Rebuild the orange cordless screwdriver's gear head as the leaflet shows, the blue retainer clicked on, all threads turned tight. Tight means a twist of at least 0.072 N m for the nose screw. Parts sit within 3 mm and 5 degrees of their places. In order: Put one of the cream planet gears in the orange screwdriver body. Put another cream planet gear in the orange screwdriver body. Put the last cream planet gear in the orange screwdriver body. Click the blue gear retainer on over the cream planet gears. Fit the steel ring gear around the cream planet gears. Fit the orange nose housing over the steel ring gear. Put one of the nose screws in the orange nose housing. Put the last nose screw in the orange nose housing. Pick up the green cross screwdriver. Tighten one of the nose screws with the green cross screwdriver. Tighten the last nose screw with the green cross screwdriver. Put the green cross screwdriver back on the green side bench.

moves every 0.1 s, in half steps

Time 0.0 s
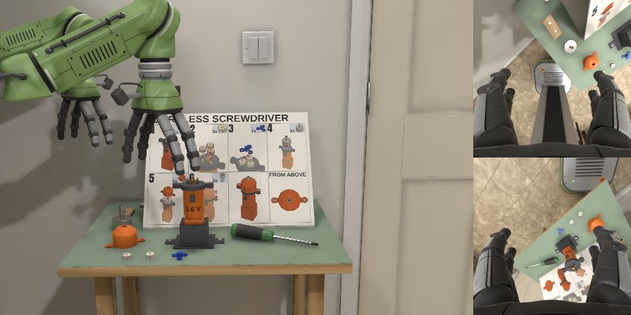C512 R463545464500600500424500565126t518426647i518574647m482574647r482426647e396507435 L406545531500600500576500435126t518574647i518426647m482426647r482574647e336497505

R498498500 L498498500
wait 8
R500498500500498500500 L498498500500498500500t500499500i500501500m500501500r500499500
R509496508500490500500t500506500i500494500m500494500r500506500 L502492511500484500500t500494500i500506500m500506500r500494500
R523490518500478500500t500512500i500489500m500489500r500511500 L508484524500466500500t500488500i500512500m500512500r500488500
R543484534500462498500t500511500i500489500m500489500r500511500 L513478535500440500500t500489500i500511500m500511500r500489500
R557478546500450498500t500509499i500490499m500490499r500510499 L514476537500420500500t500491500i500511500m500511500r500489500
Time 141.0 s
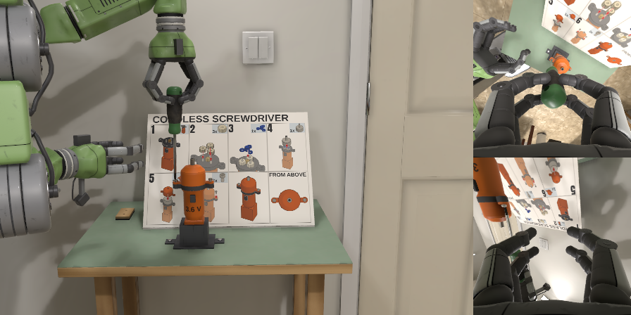C512 R438551506557506582418500557048t518468647i518532647m482532647r482468647e431538384 L465524503500600500584500554010t518516631i518490632m482487631r482510632e395484480

L497498504500390500500e503498505
L495498503500390500500e501498504
L495498505500390500500e499498504
L495498505500390500500e499498504
L493498503500388500500e499500504
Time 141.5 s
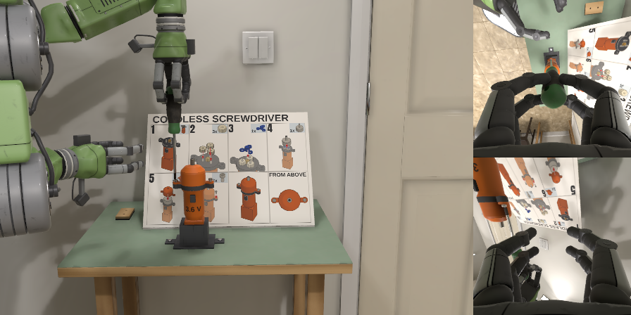C512 R438551506557506582418500557048t518468647i518532647m482532647r482468647e431537384 L465524505500600500501500600010t518516631i518490632m482487631r482510632e395483480

L493498503500388500500e500500502
L494498501500390500500e498500502
L492500501500390500500t500486491i500520486r500481487e498502502
L492500499500390500500e498502502
L492498499500388500500e498502502
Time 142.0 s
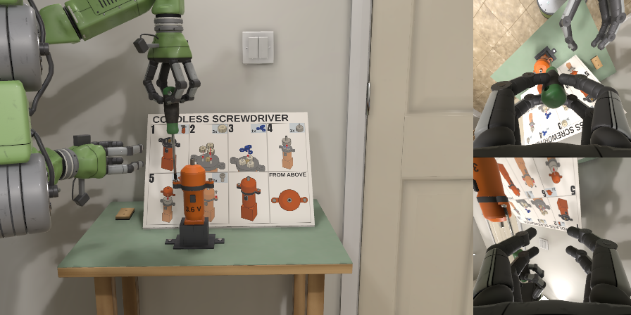C512 R438551506557506582418500557048t518468647i518532647m482532647r482468647e431538384 L464524505500600500417500555010t518516631i518490632m482487631r482510632e394484481

L492498497500388500500e496498499
L492498497500388500500e496500499
L492498497500390500500e496500499
L493498495500390500500e498502500
L495498495500390500500e498500498
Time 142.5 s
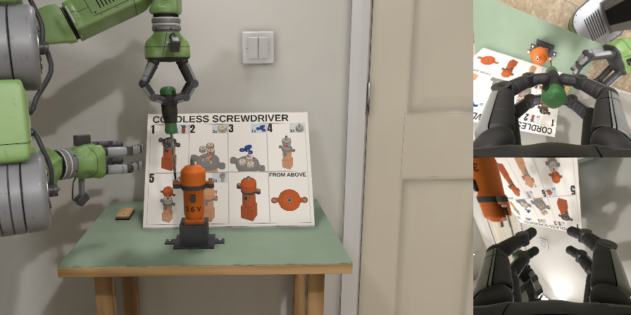C512 R438551506557506582418500557048t518468647i518532647m482532647r482468647e431537384 L462524504500600500408500460010t518516631i518490632m482487631r482510633e393484480

L495500493500396500500
L497502495500434500500e502508500
L496506499500482500500
L498504502500540500500
L497502504500586500500
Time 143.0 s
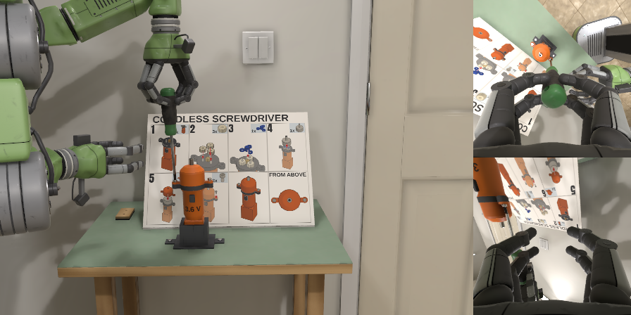C512 R438551506557506582418500557048t518468647i518532647m482532647r482468647e431537384 L462524504500600500418500443010t518516631i518490632m482487631r482510633e393485480

L499502504500610500500
L501502504500614500500
L501500504500614500500
L502502502500614500500e502494502
L502502500500614500500
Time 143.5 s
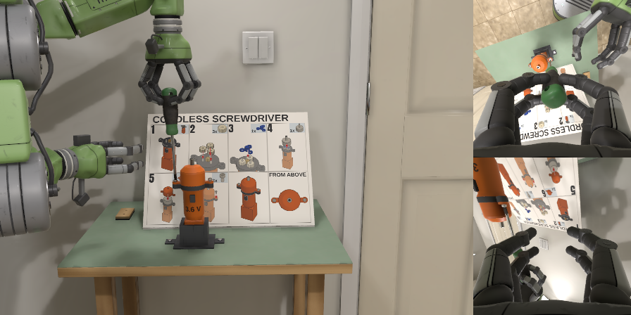C512 R438551506557506582418500557048t518468647i518532647m482532647r482468647e431537384 L463524505500600500408500540010t518516631i518490632m482487631r482510632e393480480

L502502498500614500500e502500500
L504500499500612498500e504504501
Re500496500 L502500498500612500500e506506501
L503502496500612500500
L503502494500614500500e500498498
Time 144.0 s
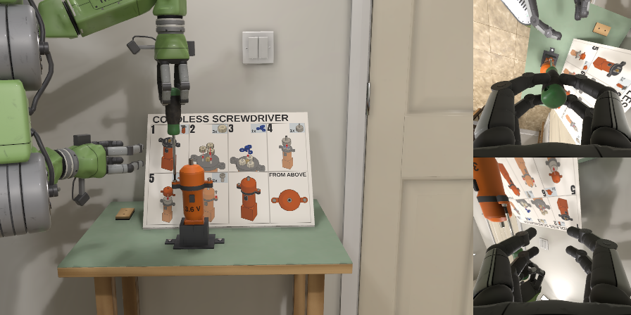C512 R438551506557506582418500557048t518468647i518532647m482532647r482468647e431537384 L465524505500600500484500599010t518516631i518490632m482487631r482510632e394480480

L501500494500614500500e500504498
L499500494500614500500e500506498
L499500494500612500500e498502498
L499500494500614500500e498500498
L497500493500614500500e498502498
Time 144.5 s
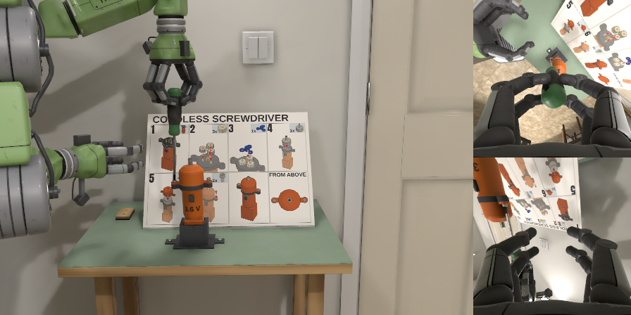C512 R438551506557506582418500557048t518468647i518532647m482532647r482468647e431538384 L465524504500600500576500565010t518516631i518490632m482487631r482510632e394480480

L495500493498614500500e496504499
L495500495498612500500e494502499
L495500495500612498500e494502499
L495500495500614498500e494504497
L492500497500614500500e494504499
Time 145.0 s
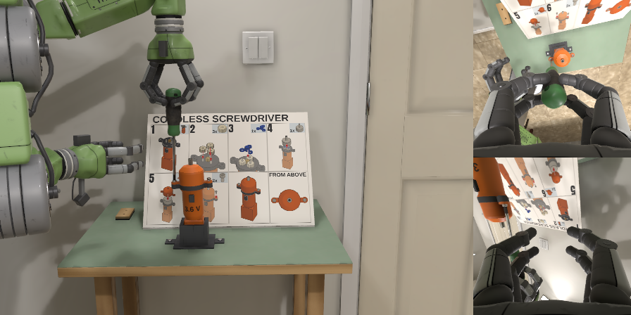C512 R438551506557506582418500557048t518468647i518532647m482532647r482468647e431538384 L464524502500600500595500470010t518516631i518490632m482487631r482510633e393481479

L492500499500612500500e494502499
L492500499500604500500e494502499
L494500499500568500500e496502499
L496502499500528500500
hold
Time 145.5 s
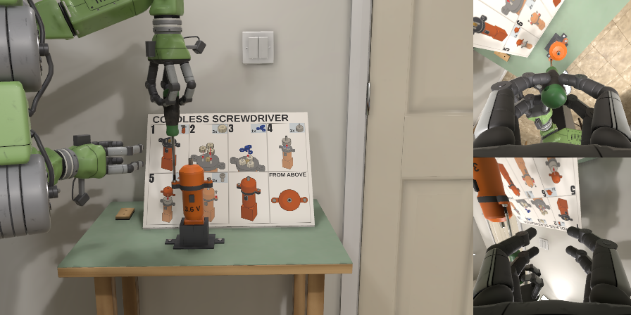C512 R438551506557506582418500557048t518468647i518532647m482532647r482468647e431538384 L463524502500600500561500421010t518516631i518490632m482487631r482510632e392481479

hold
hold
hold
hold
L498496500500488500500
L498494500500474500500
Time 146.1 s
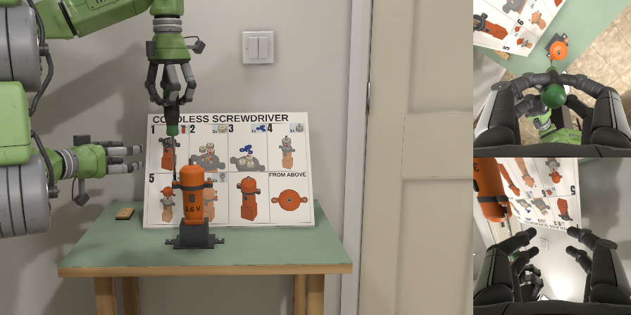C512 R438551506557506582418500557048t518468647i518532647m482532647r482468647e431538384 L463524502500600500565500424010t518516631i518490632m482487631r482510633e392481479

L500494500500440500500
L500494500500408500500
L502496500500392500500
L502498502500390500500e510508504
L502498502500390502500e506498503
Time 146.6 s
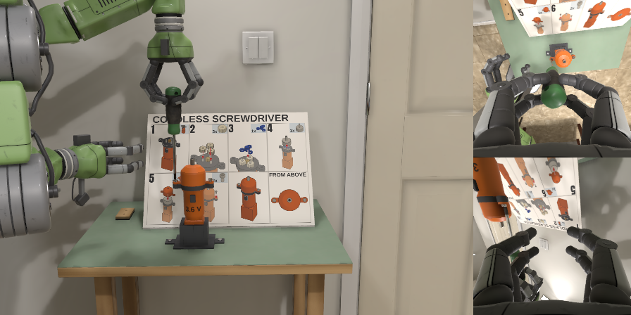C512 R438551506557506582418500557048t518468647i518532647m482532647r482468647e431538384 L464524503500600500600500498010t518516631i518490632m482487631r482510632e394484480

L499498504500390502500e504496503
L499498504500390500500e502498502
L497500506500390500500e501498504
L497500504500388500500e501500504
L495500503500390500500e501502504
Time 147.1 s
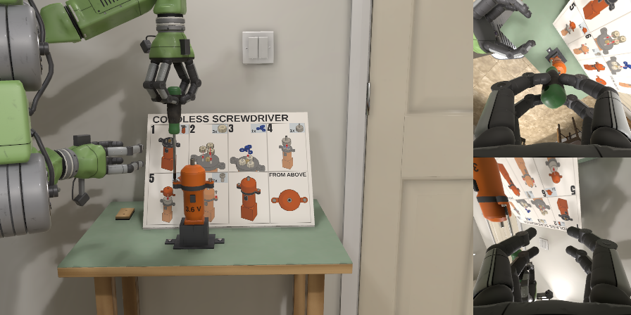C512 R438551506557506582418500557048t518468647i518532647m482532647r482468647e431537384 L465524504500600500556500583010t518516631i518490632m482487631r482510632e395483480

L495500503500390500500e499500504
L495500505500388500500e499498504
L493498503500388500500e500500502
L491498503500390502500e498502502
L492498501500390500500t500485490e498502502
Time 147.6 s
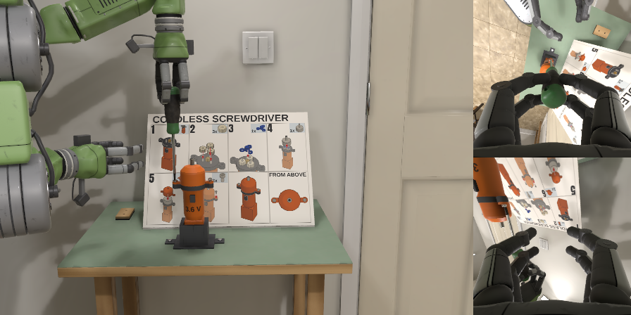C512 R438551506557506582418500557048t518468647i518532647m482532647r482468647e431538384 L464524505500600500462500592010t518516631i518490632m482487631r482510632e394484481

L492498501500390500500e496500501
L492498499500390500500e498500500
L492498499500388500500e498500500
L492498497500388500500e498498500
L493498495498390500500e498498500
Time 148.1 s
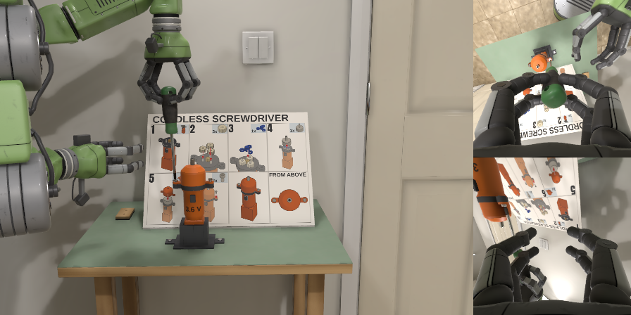C512 R438551506557506582418500557048t518468647i518532647m482532647r482468647e431537384 L463524505500600500402500518010t519516631i518490632m482488631r482510633e393484480

L493500495498390500500e498502500
L495500495500388500500e498502498
L497498495500390500500e500498498
L497500493500396500500
L497502495500434500500
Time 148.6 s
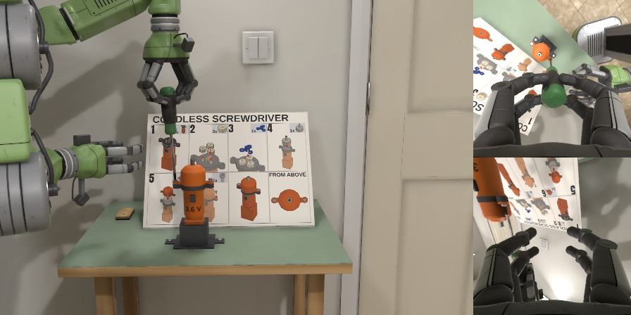C512 R438551506557506582418500557048t518468647i518532647m482532647r482468647e431537384 L462524503500600500428500431010t519516631i518490632m482488631r482510633e393485480

L496506497500482500500
Re500502500 L498504502500540500500e496488499
L497502506500586500500
L497502506500610500500
L499502504500614500500
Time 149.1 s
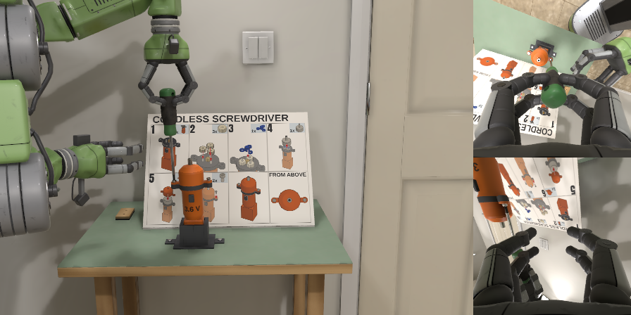C512 R438551506557506582418500557048t518468647i518532647m482532647r482468647e431537384 L462524504500600499402500480010t519516631i518490632m482487631r482510632e392482480

L502500502500614500500e502490500
L502500502500614500500e504500503
L504500503500612498500
L504500501500612498500e502498500
L502500498500614500500e504502501
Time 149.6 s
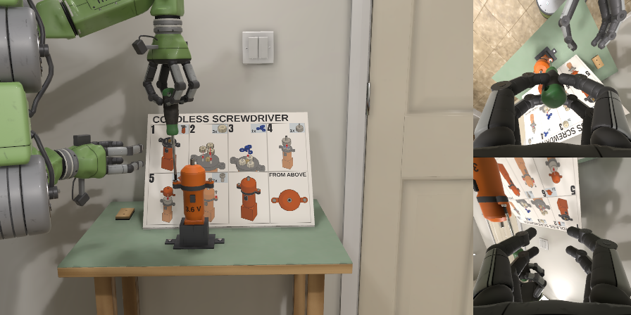C512 R438551506557506582418500557048t518468647i518532647m482532647r482468647e431538384 L463524505500600499431501573010t519516631i518490632m482488631r482510632e393480480

Re500502500 L502502498502614500500e506506501
L503502496500612500500e504502499
L503500496500614500500e502498498
L501500494500614500500e500500498
L501500494500612498500e500502498
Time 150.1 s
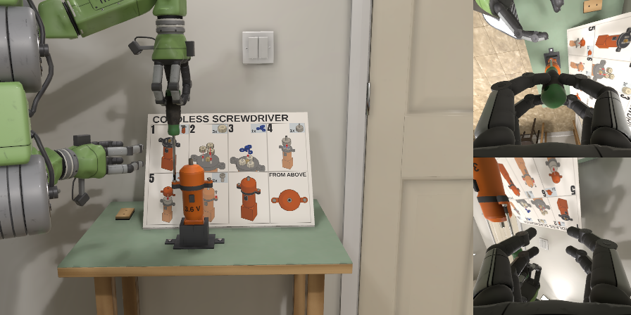C512 R438551506557506582418500557048t518468647i518532647m482532647r482468647e431538384 L465524504500600500526500597010t519516631i518490632m482488631r482510632e394480480

L499500494500612500500e500504498
L499502494500612500500
Re500500500 L499502494500614500500e500502498
L497500493500614500500e498506498
L495500495500612500500e496506497
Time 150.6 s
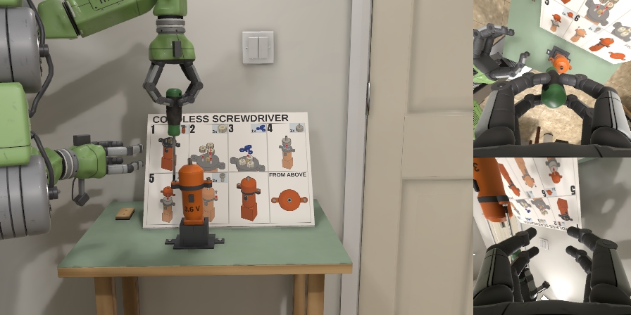C512 R438551506557506582418500557048t518468647i518532647m482532647r482468647e431538384 L465525503500600500596500530010t519516631i518490632m482488631r482510632e394481480

L495500495498612498500e494502499
L493500495498614500500m500519488e494502499
L493500495500612500500e494504499
L492500497500612500500e494504499
L492500499500606500500e496502499
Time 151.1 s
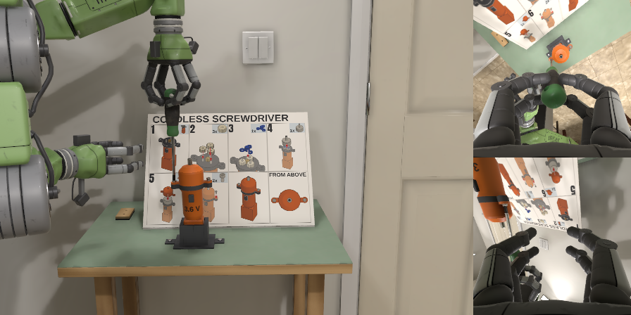C512 R438551506557506582418500557048t518468647i518532647m482532647r482468647e431538384 L464525502500600500576500435010t519516631i518490632m482488631r482510632e393481479

L494500499500568500500e496500499
L496500499500528500500
hold
hold
L498496500498490500500
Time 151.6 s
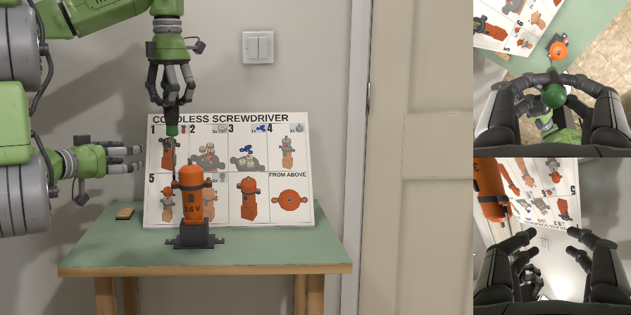C512 R438551506557506582418500557048t518468647i518532647m482532647r482468647e431538384 L463525502500600500561500421010t519516631i518490632m482488631r482510632e392481479

L500494500500474500500
L500494500500440500500
L500494498500408500500
L502496500500392500500
L502498502500390500500e510508504
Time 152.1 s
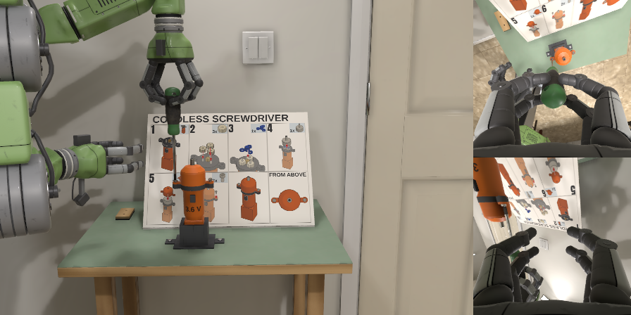C512 R438551506557506582418500557048t518468647i518532647m482532647r482468647e431538384 L464524503500600500598500478010t519515631i518490632m482488631r482510633e394484479

L502498502500390500500e506500503
L499498504500390500500e504496503
L499498504500390500500e504498503
L497498504500390500500e502498502
L495498503500388500500e502500502
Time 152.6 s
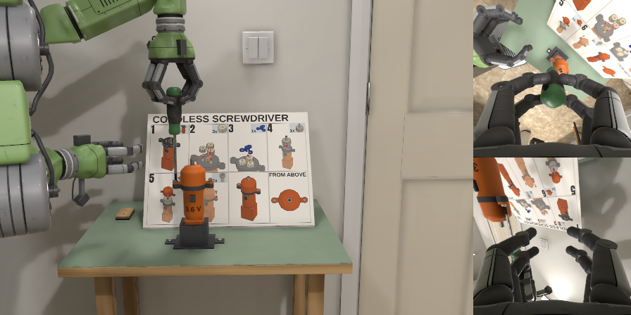C512 R438551506557506582418500557048t518468647i518532647m482532647r482468647e431538384 L465524504500600500572500569010t519515631i518490632m482487631r482510633e395484480

L495498505500388500500e500500502
L495500505500390500500e502500502
L493500503500390502500e502498502
L494500501500390502500e500500502
L494498501500390500500e498500502
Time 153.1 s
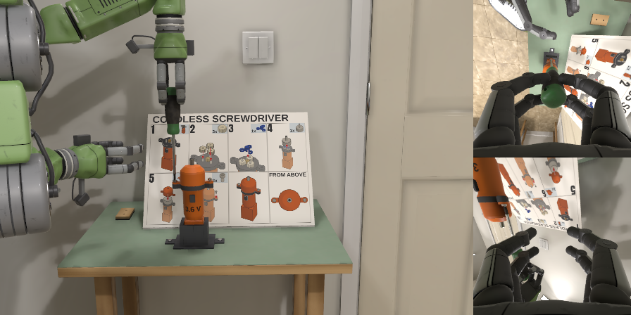C512 R438551506557506582418500557048t518468647i518532647m482532647r482468647e431538384 L464524505500600500481500598010t519515631i518490632m482488631r482510633e395484481

L492498501500388500500e496500501
L492498501500390500500e498500500
L492498499500390502500e498500500
L492498499500390502500e500500500
L492498497500390500500e498500500
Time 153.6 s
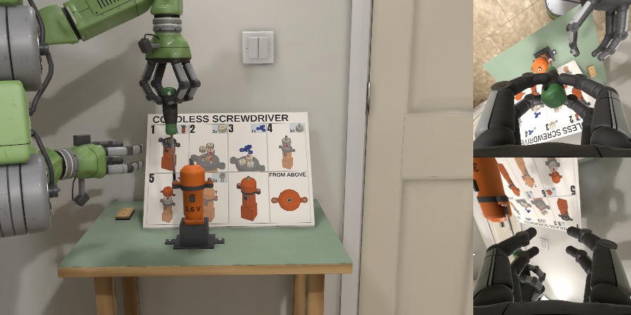C512 R438551506557506582418500557048t518468647i518532647m482532647r482468647e431538384 L463524505500600500407500538010t519515631i518490632m482488631r482510633e394484480

L492498497500388500500e496500497
L493498495500388500500e498498498
L495498495500390502500e498496498
L497498493500390500500e500498498
L497500495500396500500e500504498
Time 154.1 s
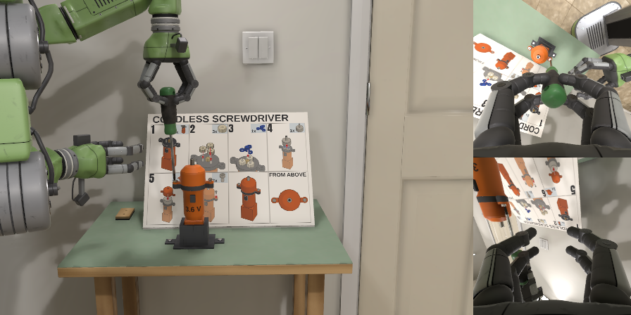C512 R438551506557506582418500557048t518468647i518532647m482532647r482468647e431537384 L462524504500600500418500443010t519515631i518490632m482488631r482510633e393484480

L496504497500432500500
L496508497
hold
hold
hold
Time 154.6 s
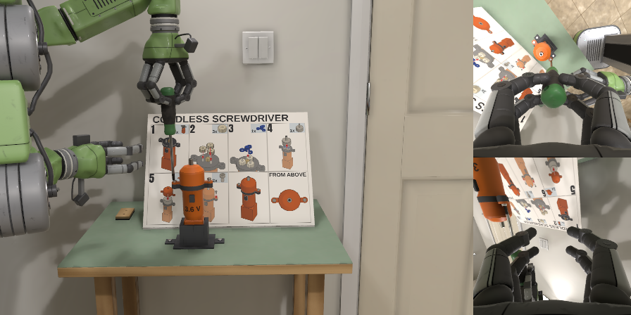C512 R438551506557506582418500557048t518468647i518532647m482532647r482468647e431537384 L462524503500600500431500428010t519515631i518490632m482487631r482510632e393485480

L498508502500546500500
L497508504500592500500
Re500502500 L497508504500612502500e494476501
L499508504500614502500e498482502
L501504504500616500500e500494502
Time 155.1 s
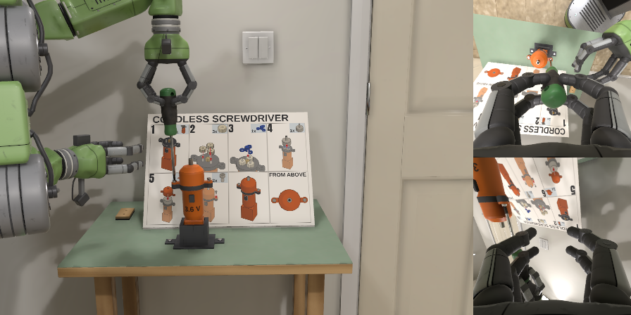C512 R438551506557506582418500557048t518468647i518532647m482532647r482468647e431538384 L462524504500600500400500499010t519515631i518490632m482488631r482510632e392481480

L501504504500616500500
L502504502500616500500e500498502
L502504500500616500500e502504502
Re500502500 L502504500500616500500e506508501
L502504498500614500500
